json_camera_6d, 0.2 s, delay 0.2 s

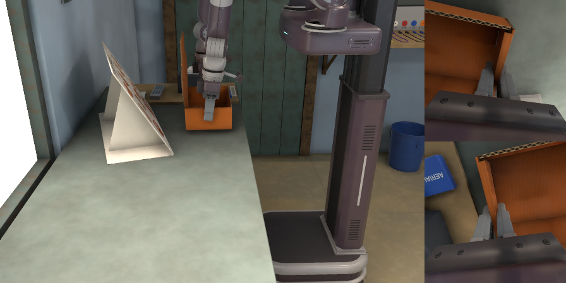R -24 -181 1598, 2 91 42, 2 42 -91, 13. L -12 -84 1396, -11 91 40, 3 41 -91, 13. Base. Camera 574, -1 -91 -42
{"right": {"position": [-0.024, -0.181, 1.598], "rotation": [1.000, -0.024, 0.014, 0.023, 0.421, -0.907], "gripper": 0.013}, "left": {"position": [-0.012, -0.084, 1.396], "rotation": [0.994, 0.089, 0.068, 0.025, 0.409, -0.912], "gripper": 0.013}, "base": [0.000, 0.000, 0.000]}

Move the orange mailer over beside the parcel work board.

{"right": {"position": [-0.024, -0.171, 1.604], "rotation": [1.000, -0.027, 0.010, 0.021, 0.425, -0.905], "gripper": 0.000}, "left": {"position": [-0.014, -0.075, 1.404], "rotation": [0.992, 0.101, 0.076, 0.028, 0.413, -0.910], "gripper": 0.000}, "base": [0.000, 0.000, 0.000]}
